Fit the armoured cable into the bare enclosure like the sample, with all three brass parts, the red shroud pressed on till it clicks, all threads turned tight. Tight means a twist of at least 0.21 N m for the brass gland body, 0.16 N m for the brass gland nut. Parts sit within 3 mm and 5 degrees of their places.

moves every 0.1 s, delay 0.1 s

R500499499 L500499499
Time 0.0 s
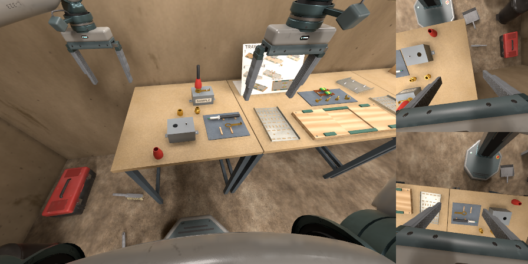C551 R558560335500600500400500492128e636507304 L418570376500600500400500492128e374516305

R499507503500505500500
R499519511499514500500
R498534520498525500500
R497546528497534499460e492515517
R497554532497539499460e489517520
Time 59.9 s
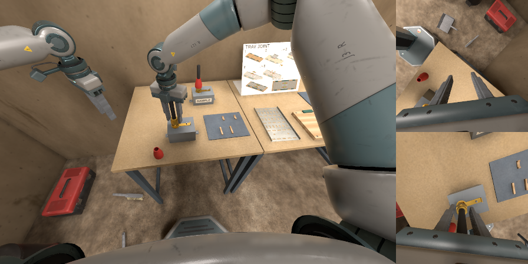C551 R478607357500600500599499487046e552504335 L411594352500600500418500557056e356527287

R501499499500426501500
R501499499500426501500
R501499499500426500500
R501499499500426500500e507522509
R501499499500426500500
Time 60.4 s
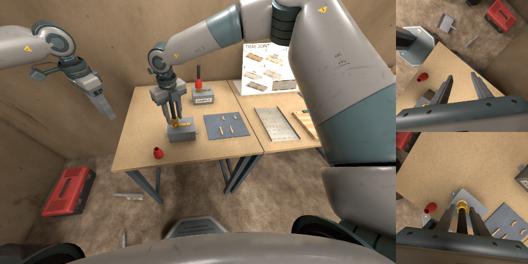C551 R478607357500600500572500570046e556510338 L411594352500600500418500557056e356527287

R501499499500426500500
R501500499500426500500e505518506
R501500499500426500500
R501499499500426500500
R501499499500426500500
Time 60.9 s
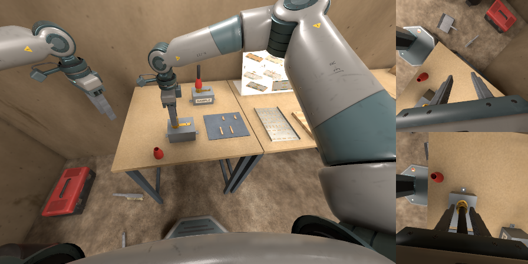C551 R478607357500600500470500595046e559519341 L411594352500600500418500557056e356527287

R501499499500426500500
R502499499500426500500e503515504
R501499499500425500500
R501499499500425500500
R501499499500426500500
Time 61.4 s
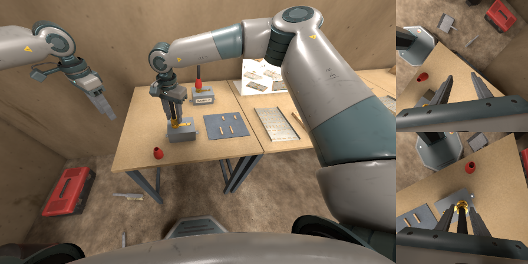C551 R478607357500600500406500535046e561524343 L411594352500600500418500557056e356527287

R502500499500426500500
R501499499500426500500e501511502
R501500499500429500500
R501499499500448500500
R501499499500470500500
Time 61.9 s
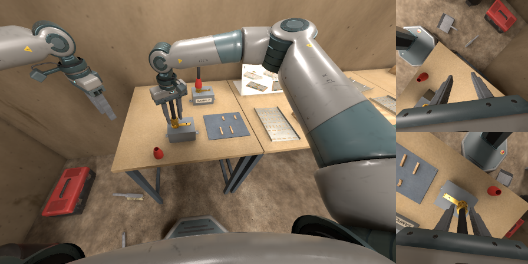C551 R478607357500600500420500440046e561528344 L411594352500600500418500557056e356527287

hold
hold
hold
hold
R501499499501500500460
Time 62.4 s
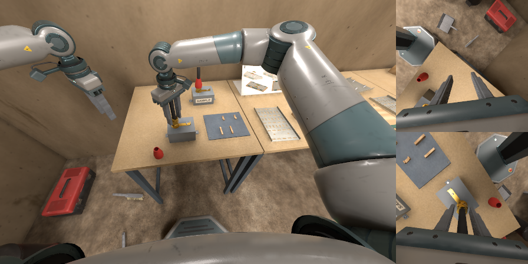C551 R478607357500600500439500421046e562529344 L411594352500600500418500557056e356527287

R501499499501500500460
R501499499500500500463
hold
R502499499500504500500
R502499499500522500500
R502499499500544500500
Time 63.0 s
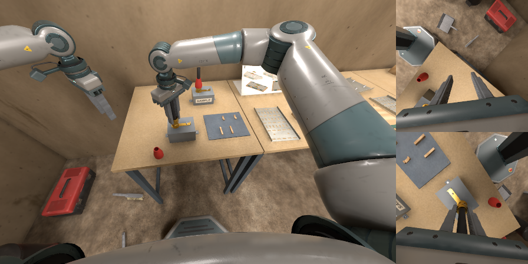C551 R478607357500600500437500422031e562529344 L411594352500600500418500557056e356527287

R502499499500562500500
R501499499500571500500e496489498
R501499499500574500500
R501499499500574500500
R502499499500574500500
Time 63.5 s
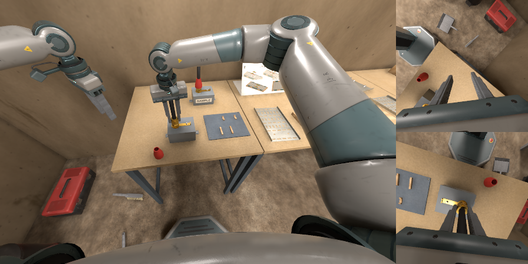C551 R478607357500600500400500494031e561526343 L411594352500600500418500557056e356527287

R502499499500574500500e495488497
R502499499500574500500
R502499499500574500500
R502499499500574500500e493486496
R502499499500574500500
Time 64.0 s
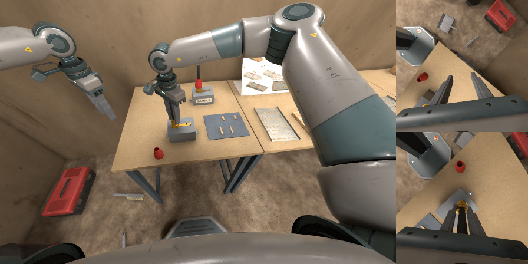C551 R478607357500600500442500581031e560520342 L411594352500600500418500557056e356527287

R502499499500575500500
R502499499500575500500
R502499499500575500500e491483494
R502499499500574500500
R502499499500574500500
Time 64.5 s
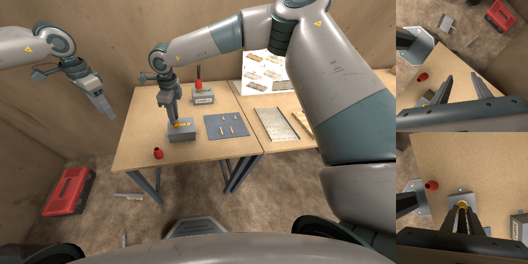C551 R478608357500600500528500596031e558515340 L411594352500600500418500557056e356527287

R502499499500574500500
R502499499500574500500e488481491
R502499499500574500500
R502499499500574500500
R502499499500575500500
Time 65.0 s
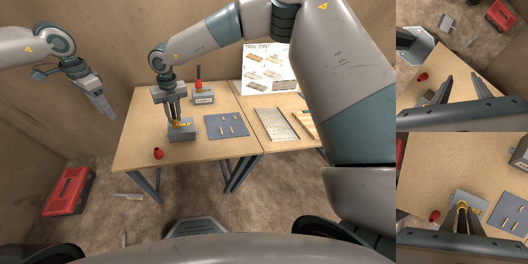C551 R478607357500600500598500518031e553505336 L411594352500600500418500557056e356527288

R502499499500575500500
R502499499500575500500e480478486
R502499499500574500500
R502499499500570500500
R502499499500552500500
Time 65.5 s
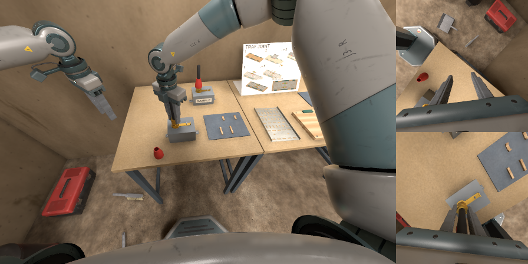C551 R478608357500600500575500433031e548498332 L411594352500600500418500557056e356527288

R502499499500530500515
hold
hold
hold
R500499499500496500500
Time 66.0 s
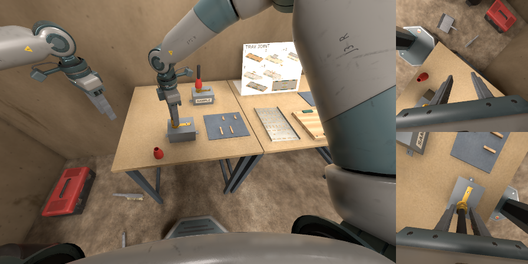C551 R478608357500600500538500407046e544494329 L411594352500600500418500557056e356527288

R500499499500477500500
R501499499500454500500
R501499499501436500500
R502499500501427500500
R501499500501425500500
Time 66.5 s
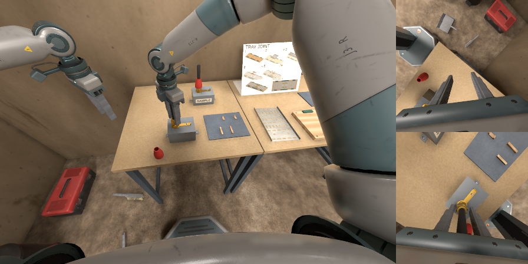C551 R478607357500600500576500435046e549499333 L411594352500600500418500557056e356527288

R501499499500424500500
R501499499500423500500
R501500499500423500500e511525512
R501500499500423500500
R501500499500423500500
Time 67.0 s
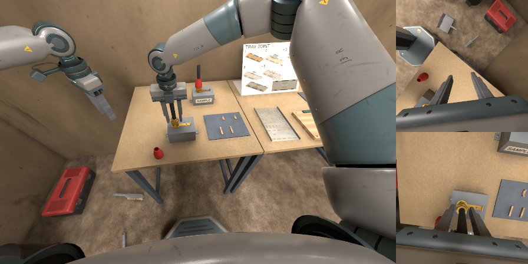C551 R478607357500600500595500532046e555508338 L411594352500600500418500557056e356527287

R501499499500423500500
R501499499500423500500
R502499499500423500500e506521508
R501499499500423500500
R501499499500423500500
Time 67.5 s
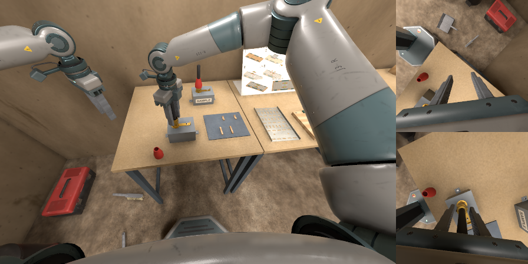C551 R478608357500600500520500598046e558517341 L411594352500600500418500557056e356527287

R501499499500423500500
R502499499500423500500e503518505
R501499499500423500500
R501500499500423500500
R501499499500426500500
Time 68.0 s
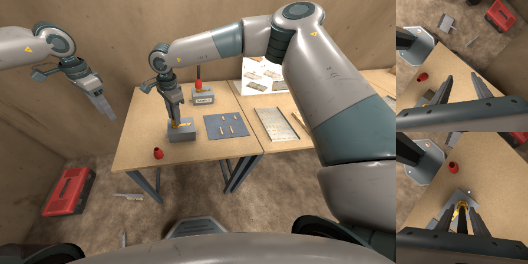C551 R478608357500600500433500574046e560522342 L411594352500600500418500557056e356527287

R501499499500446500500
R501499499500469500500e499505501
R501499499500487500500
hold
hold
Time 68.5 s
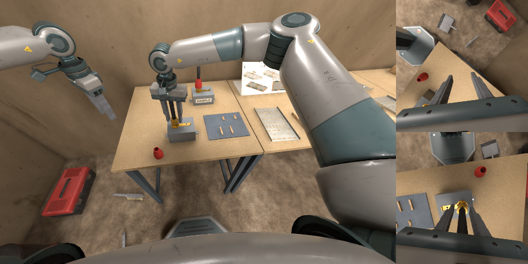C551 R478608357500600500401500515046e561526343 L411594352500600500418500557056e356527287

hold
R501499499500500500460
R501499499500500500460
R501499499500500500460
hold
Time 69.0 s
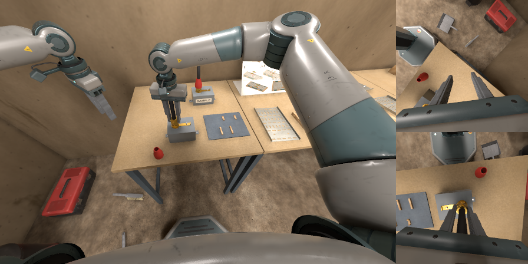C551 R478608357500600500401500514031e561525343 L411594352500600500418500557056e356527287

R502499499500504500500
R502499499500524500500
R502499499500546500500
R502499499500564500500
R501499499500573500500e494488497
